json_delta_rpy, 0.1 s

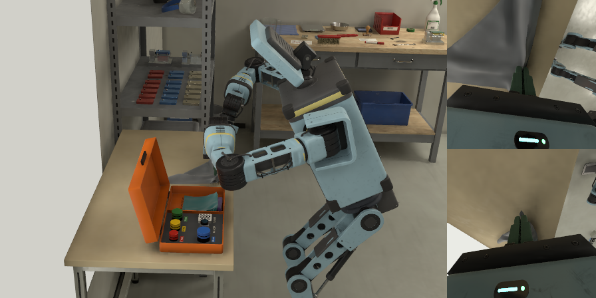R 443 -148 42, 30 35 -89, -94 -1 -33, 2. L 432 23 25, 0 -13 -99, -100 -1 0, 2. Base. Camera 379 2057 1052, 1 -91 -41, -100 -3 3

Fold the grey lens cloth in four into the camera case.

{"right": {"position": {"x": 2.5, "y": -0.4, "z": 10.3}, "rotation": {"roll": 0.2, "pitch": 2.3, "yaw": -0.1}, "grip": 0.02}, "left": {"position": {"x": 3.1, "y": 0.7, "z": 12.4}, "rotation": {"roll": -0.3, "pitch": -1.5, "yaw": 0.0}}}
